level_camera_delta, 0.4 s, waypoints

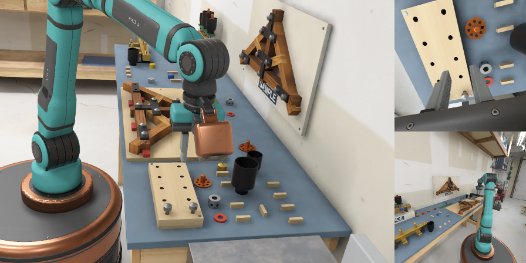R 36 451 796, 0 100 0, 98 0 20, 30. Base. Camera 560, 5 44 90, 99 -10 0

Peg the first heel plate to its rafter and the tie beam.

R510533411500500500500 B500500500
